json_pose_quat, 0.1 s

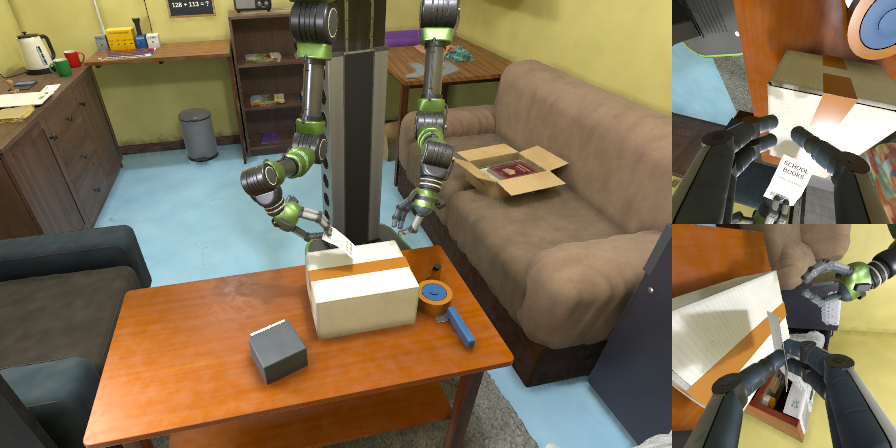R 480 -368 262, 43 79 -44, 19 40 90, 0, tips 0 -5 145, 12 7 147, -12 8 146. L 510 -143 229, -25 -42 -87, 96 -21 -18, 14, tips 0 16 145, 12 -15 146, -12 -14 146. Base. Camera 1362 -711 956, -75 32 -58, 40 92 -2
{"right": {"position": [0.480, -0.368, 0.262], "rotation": [0.136, 0.200, 0.826, 0.509], "gripper": 0.000, "thumb": [0.000, -0.005, 0.145], "index": [0.012, 0.007, 0.147], "middle": [-0.012, 0.008, 0.146]}, "left": {"position": [0.510, -0.143, 0.229], "rotation": [0.082, 0.738, 0.625, -0.241], "gripper": 0.014, "thumb": [0.000, 0.016, 0.145], "index": [0.012, -0.015, 0.146], "middle": [-0.012, -0.014, 0.146]}, "base": [0.000, 0.000, 0.000]}

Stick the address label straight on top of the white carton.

{"right": {"position": [0.491, -0.295, 0.260], "rotation": [0.082, 0.123, 0.846, 0.511], "thumb": [0.000, 0.004, 0.141], "index": [0.012, -0.003, 0.142], "middle": [-0.012, -0.001, 0.142]}, "left": {"middle": [-0.012, -0.015, 0.146]}}
